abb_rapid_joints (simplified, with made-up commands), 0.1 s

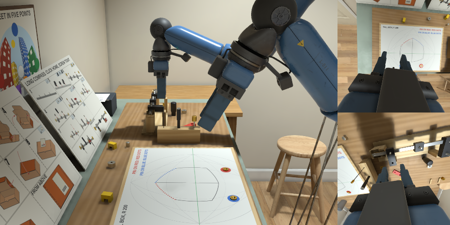R joints 12 23 90 0 -112 -12, 554 -313 144, 1 0 -100, 0 -100 0, 36. L joints 10 -4 142 9 -110 -12, 434 244 249, 47 -7 -88, -14 -99 0, 40. Torso joints 797. Base. Camera 487 875 475, 3 -95 -32, -100 -3 -1
T_ROB_R: MoveAbsJ [11.6,22.8,89.6,0.1,-112.1,-11.9], v10, fine, tool0;
T_ROB_R: g_MoveTo 35.7;
T_ROB_L: MoveAbsJ [9.8,-4.2,141.9,8.9,-110.1,-12.5], v10, fine, tool0;
T_ROB_L: g_MoveTo 39.9;
Set_torso [796.9];
Set_base [0.0,0.0,0.0];

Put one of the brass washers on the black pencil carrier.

T_ROB_R: MoveAbsJ [13.8,14.6,98.8,0.1,-113.2,-14.0], v400, fine, tool0;
Set_base [0.0,0.1,0.0];
